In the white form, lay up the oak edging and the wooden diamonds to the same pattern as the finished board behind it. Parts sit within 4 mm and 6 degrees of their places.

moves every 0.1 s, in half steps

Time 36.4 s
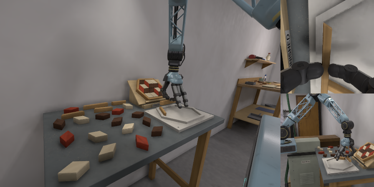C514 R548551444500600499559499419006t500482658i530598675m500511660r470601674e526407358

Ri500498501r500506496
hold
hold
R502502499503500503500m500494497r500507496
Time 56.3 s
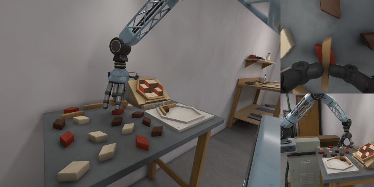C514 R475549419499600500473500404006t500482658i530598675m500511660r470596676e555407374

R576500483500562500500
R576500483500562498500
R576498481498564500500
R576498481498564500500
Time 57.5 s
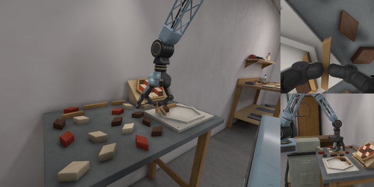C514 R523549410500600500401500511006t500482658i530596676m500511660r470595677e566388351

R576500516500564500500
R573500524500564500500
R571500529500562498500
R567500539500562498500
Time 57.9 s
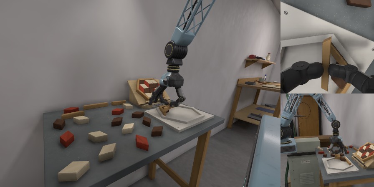C514 R542549415500600501421500561006t500482658i530596676m500511660r470595677e568387350

R560500549500564500500
R557500555500564500500
R554500558500562500500e508516527
R550500559500562500500
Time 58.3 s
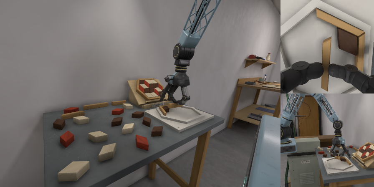C514 R554549427500600500459500591006t500482658i530596676m500511660r470595677e569390355

R552500560500564500500
R550500559500562500500
R550502559502562500500
R548504559502562499500
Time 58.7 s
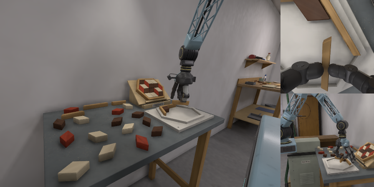C514 R566550440500600500506500600006t500482658i530596676m500511660r470595677e569395362

R540506549500552498500
R530506536500538500500
R523502524502526500500
R515500514502516500500
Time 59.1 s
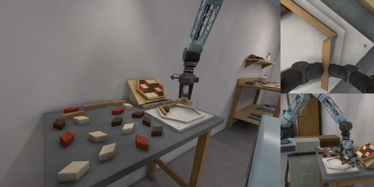C514 R573551449500600499537500593006t500482658i530596676m500511660r470595677e568399367

R504500507
R501500502500502498500
hold
hold
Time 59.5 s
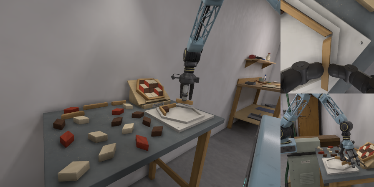C514 R574551450500600500540500591006t500482658i530596676m500511660r470595677e568399368

R500504502497500503500
R499510504492500506500t500504498m500494496r500501499
R500524502i500502499r500503498
R498534500t500503498i500504498m500494497r500505498
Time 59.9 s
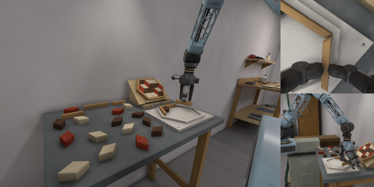C514 R573553450498600496540504591006t500482658i530596676m500511660r470595676e569402371

R498530500i500505497m500495497r500506497
R500522502i500506497r500505497
R500514502i500505497r500505497
R500508502i500504498
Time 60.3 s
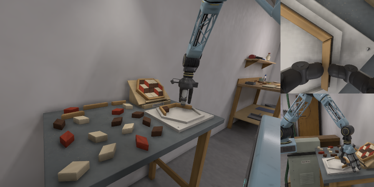C514 R573559450498600496540504591006t500482658i530602673m500511660r470602673e569404374

Rt500503499i500504498r500504498
hold
Ri500502499r500502499
Ri500501499r500502499
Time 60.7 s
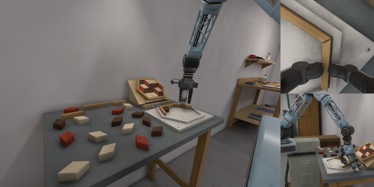C514 R573559450498600497540504591006t500482659i530606671m500511660r470605671e569405374

Rt500502499m500496498
R500500500500498500500t500501500m500499500r500499500
Rt500499500i500500501m500501500
hold
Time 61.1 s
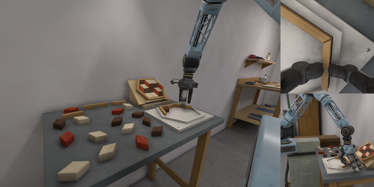C514 R573559450498600497540504592007t500482659i530607670m500512660r470605671e569405374

Rt500498500i500499501m500502500
Rt500498500
R500500500500502500500t500497500i500505497m500505500r500506497
Rt500494500i500511492m500508500r500510494
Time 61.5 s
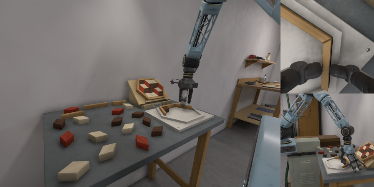C514 R573559450498600497540504591013t500479659i530610669m500515660r470608669e569405374

R500498500t500492500i500511492m500511500r500512492
R500492500t500490500i500510492m500511500r500512491
R499484498t500489501i500511491m500511500r500510492
R492472492500498500500t500493501
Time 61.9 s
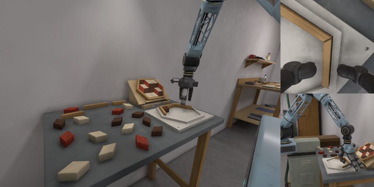C514 R573557450498600497540504591036t500468659i530621660m500528661r470622659e569404373

R479464483500494500500t500497500i500505496r500504497
R455468463500490500500t500500499
R433480445500484500500
R418492431500480500500i500502498
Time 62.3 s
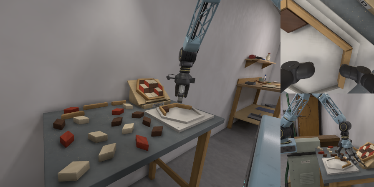C514 R562551441498600497531503595040t500467658i530623659m500531661r470625657e566398365

R411498425502478500500
R406500420502478500500
R406500420500478500500i500503497
R408500420500478500500
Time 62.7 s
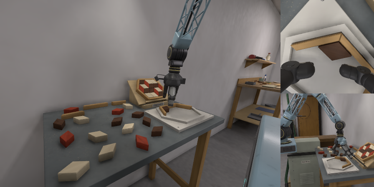C514 R542551424499600498515502599040t500467658i530622659m500531661r470625657e559392355

R406500422500480500500
R406500420500480500500
R408500422500478500500
R408500422500478500500
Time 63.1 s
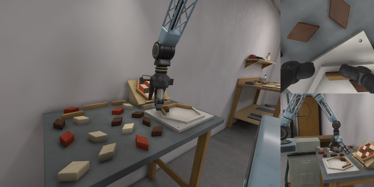C514 R522551406499600499499501600040t500467658i530622659m500531661r470625657e551388346

R406500422500478502500
R406500420500478502500
R408500420500478500500
R408500422500478500500
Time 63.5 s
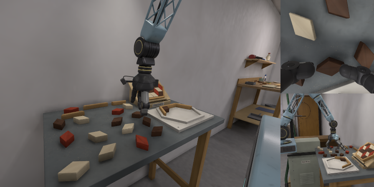C514 R504551391499600499484501599040t500467658i530622659m500531661r470625657e543387337

R408500422500478500500
R408502420500478500500
R406502420500478500500
R406504422500478500500
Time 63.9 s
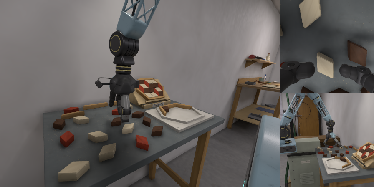C514 R481551372500600500466500594040t500467658i530622659m500531661r470625657e535388330

R409506425500480502500
R425510435500482502500
R444512450500486500500
R462512468500492500500
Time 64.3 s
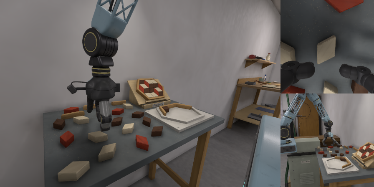C514 R466554359501600500455500589040t500467658i530622659m500531661r470625657e526390326

R478510482500496502500
R490504491500498502500
R499500498
hold
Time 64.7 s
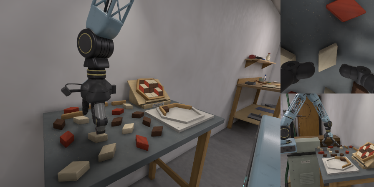C514 R464555357500600500454500589040t500467658i530622659m500531661r470625657e523391325

hold
R500514502
R499528504
R499534504500498500500
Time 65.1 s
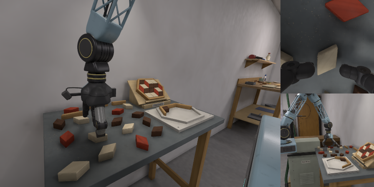C514 R463559358500600500453500588040t500467658i530622659m500531661r470625657e522393327

R500528502
R500520498
R500514500
R500506500
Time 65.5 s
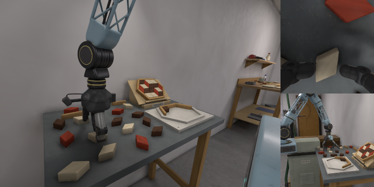C514 R463563358500600500453500588040t500467658i530622659m500531661r470625657e518395328

hold
hold
Rt500504500i500502498m500496500
Rt500508500m500492500
Rt500510500m500489500
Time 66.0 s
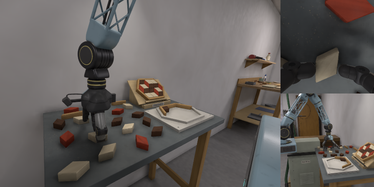C514 R463563358500600500453500588034t500470658i530621660m500527661r470625657e518395329

Rt500500499m500498499
Rt500501498i500501499m500496497r500497502
Rt500502497i500496503m500494496r500492506
R500496500i500493506m500495497r500493506
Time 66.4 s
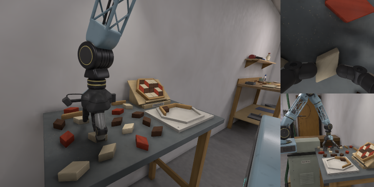C514 R463563358500600500453500588031t500471658i530620661m500525660r470622659e518395329

R500488500t500505498i500492506m500494498r500492506
R502474500i500495504r500492506e520486501
R504456501i500496503r500492506e532478493
R514446512498512500500i500496503r500492505
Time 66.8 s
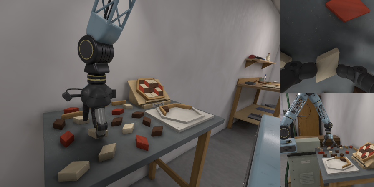C514 R464557358500600500453500588030t500472658i530611668m500525660r470612667e522392328

R529448525498532500500i500497502r500492505
R547462544500550500500r500493504
R565482557500558500500r500492504
R573494563500562500500
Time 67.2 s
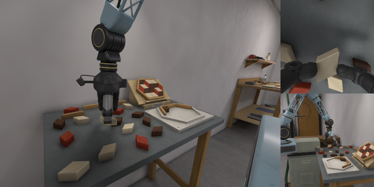C514 R471549365500600500478500598030t500472658i530606672m500525660r470604672e531387325

R574500567500562500500r500494503
R573500565500562500500r500495502
R573500565500562500500
R573500565500562498500
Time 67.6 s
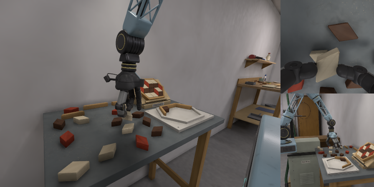C514 R487549379499600500526500597030t500472658i530605672m500525660r470596676e535386328

R573500565500562498500
R573500565500562500500
R575500565500562500500
R575500565500562498500
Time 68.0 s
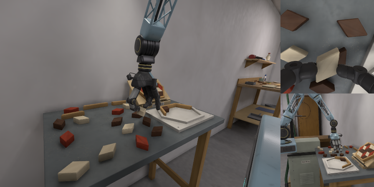C514 R506549395499600499572501570030t500472658i530605672m500525660r470595676e537387332

R573500565500562498500
R571500564500562500500
R573498565500562500500
R575500565502560499500
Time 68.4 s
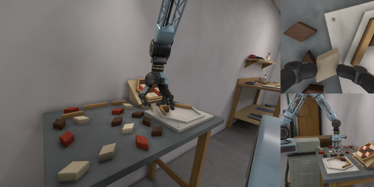C514 R521549409499600499596501528030t500472658i530605672m500525660r470595676e538389338

R573500563502560499500
R573500565500562498500
R573500565500562500500
R572502567500562500500
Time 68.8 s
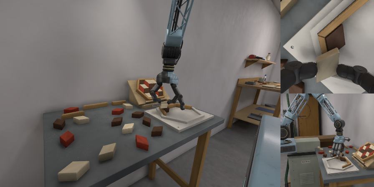C514 R535549421500600499599500487030t500472658i530605672m500525660r470595676e537393346

R573502565500562498500
R573502565502562499500
R573502563502562500500
R568502558500556500500
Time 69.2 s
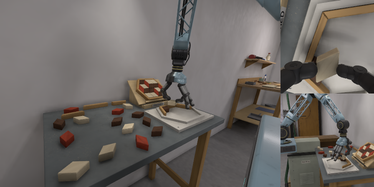C514 R553550438500600500579500438030t500472658i530605672m500525660r470595676e536400356

R554506548500544498500
R535506533500532498500
R524502520502520500500
R514502512502510500500
